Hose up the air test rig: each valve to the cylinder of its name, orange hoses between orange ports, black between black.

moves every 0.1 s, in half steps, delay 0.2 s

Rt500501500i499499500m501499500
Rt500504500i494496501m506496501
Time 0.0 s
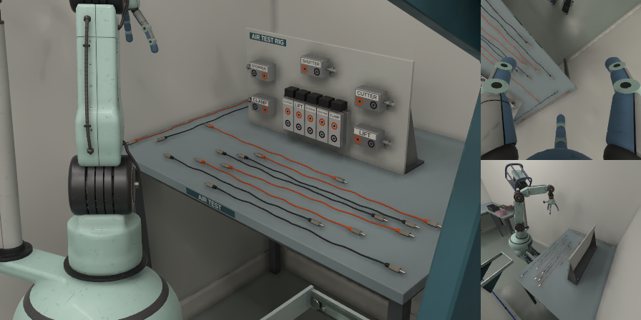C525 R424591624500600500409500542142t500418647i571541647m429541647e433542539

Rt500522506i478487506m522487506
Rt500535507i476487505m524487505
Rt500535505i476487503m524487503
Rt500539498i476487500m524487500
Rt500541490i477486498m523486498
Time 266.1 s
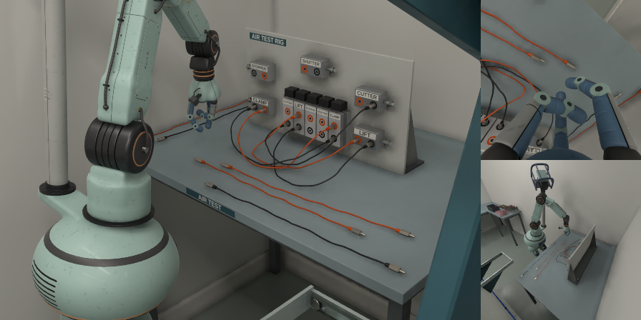C525 R466666663497600502428497570026t500529602i514509646m485509646e447548599

R496528502
R499516499
hold
hold
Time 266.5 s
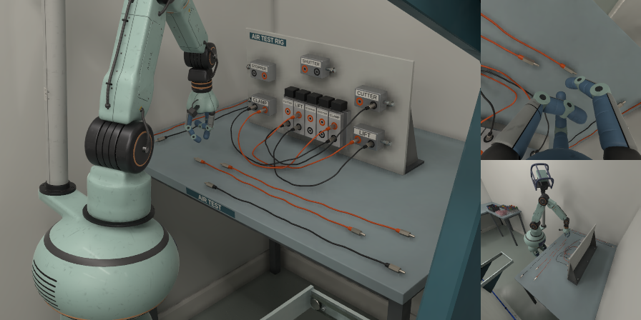C525 R465673663497600502428497570026t500529602i514509646m485509646e449550603

hold
R498514496
R497530489500502500500
R495540487500504500500
R498544490500504500500
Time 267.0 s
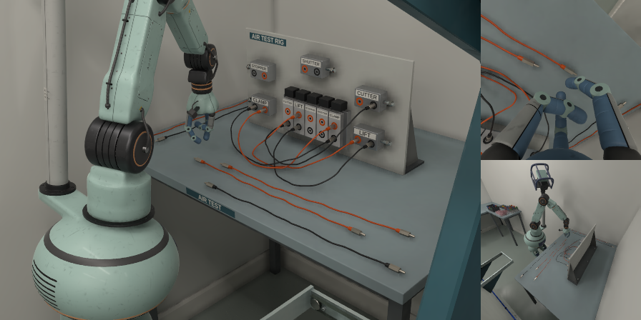C525 R465675662497600502428497570026t500529602i514509646m485509646e449550604

R498544493
R498540496
R500530497
R500522497
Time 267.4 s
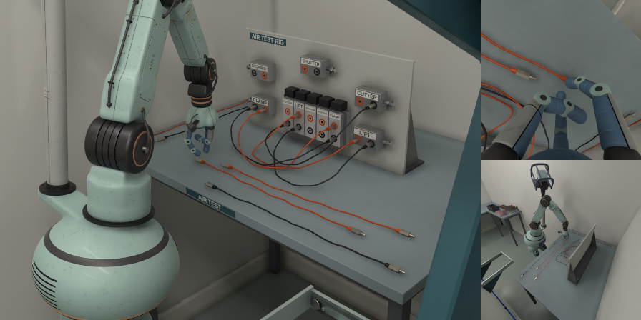C525 R464685660497600502430497571026t500529602i514509646m485509646e451554609

R499516499
R500510500
hold
hold
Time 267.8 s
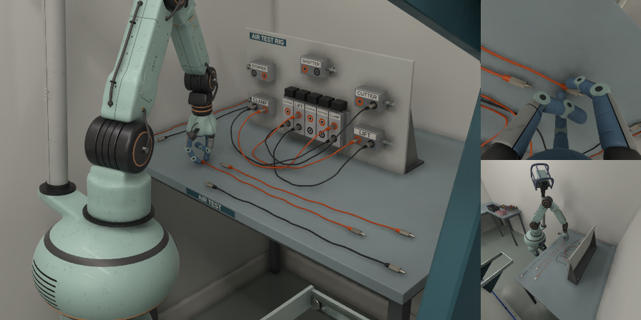C525 R464689660497600502430497571026t500529602i514509646m485509646e452555611

hold
Ri494496500m506497500
Ri488493493m511493494
Ri488493493m512493493
Ri488493493m512493493
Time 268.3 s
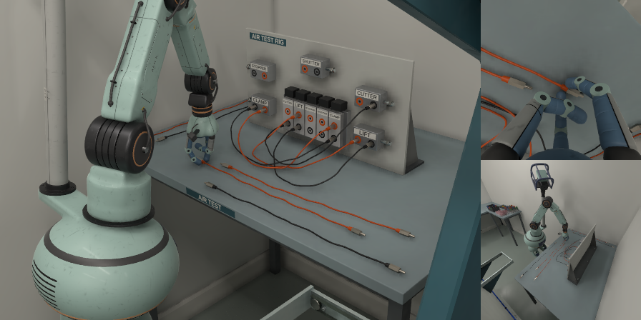C525 R464689660497600502430497571023t500529602i512507647m487508646e452555611

Ri488495492m512495492
Ri487497492m513497492
Rt500499498
Ri487500493m513499493
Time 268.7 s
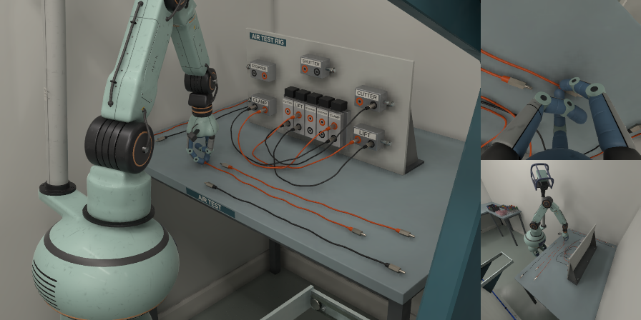C525 R464689660497600502430497571015t500529602i509501643m491501643e452555611

Rt500499497
hold
hold
R499500501494500494500
R497502503487500488500
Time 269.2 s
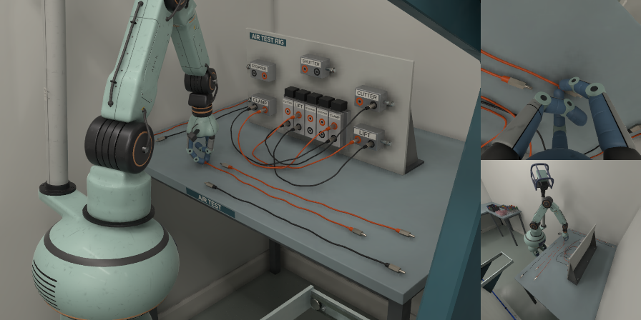C525 R464689660497600502430497571014t500528599i509501643m491501643e452555611

R494504503484500485500
R497502503485500483500
R499500501491500489500
R499498501
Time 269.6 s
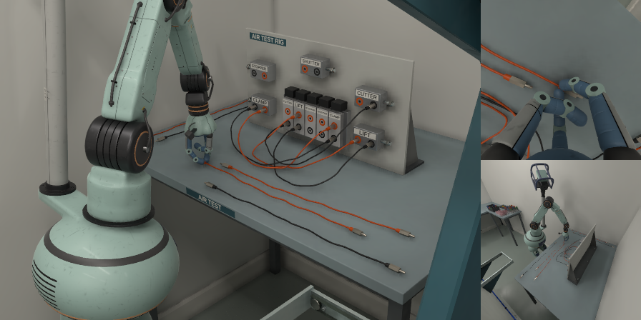C525 R464690660507600493430510571014t500527599i508501643m491501643e450557615

R500488500
R500478500
R500470500
R500466500
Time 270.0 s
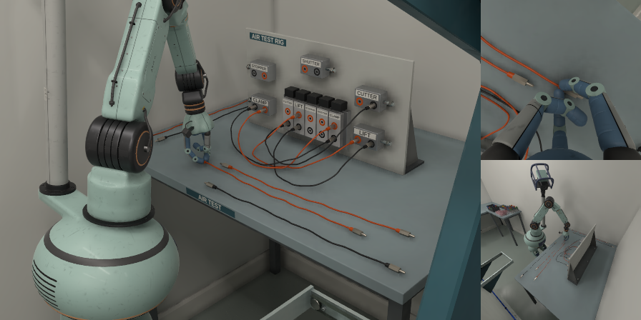C525 R464688660510599491431514571014t500527599i508501643m491501643e449556614

R500462500
R500464500
R500478500
R500492500
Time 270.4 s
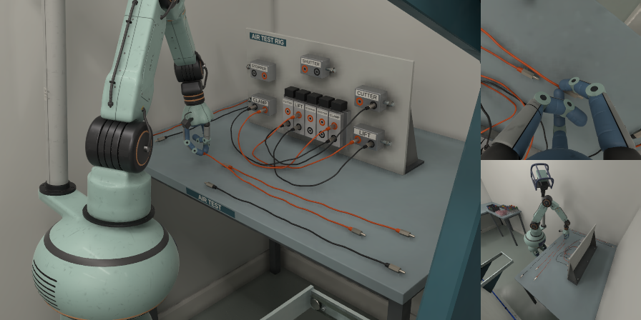C525 R464680660510599491431513571014t500527599i508501643m491501643e447553609

hold
hold
R504478501500512503500
R511454503501526501500
